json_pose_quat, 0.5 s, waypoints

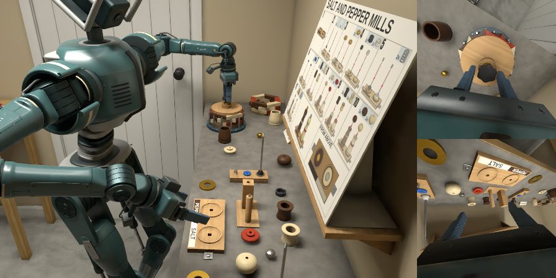R 406 -246 145, 51 60 -62, -77 64 -1, 94. L 280 541 137, 1 -1 -100, -47 88 -1, 48. Base. Camera 647 -853 662, -28 85 -45, 95 31 0
{"right": {"position": [0.406, -0.246, 0.145], "rotation": [0.395, -0.382, 0.816, 0.181], "gripper": 0.094}, "left": {"position": [0.280, 0.541, 0.137], "rotation": [0.005, -0.245, 0.970, -0.007], "gripper": 0.048}, "base": [0.000, 0.000, 0.000]}

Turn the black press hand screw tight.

{"left": {"position": [0.278, 0.541, 0.137], "rotation": [0.006, -0.296, 0.955, -0.007]}}
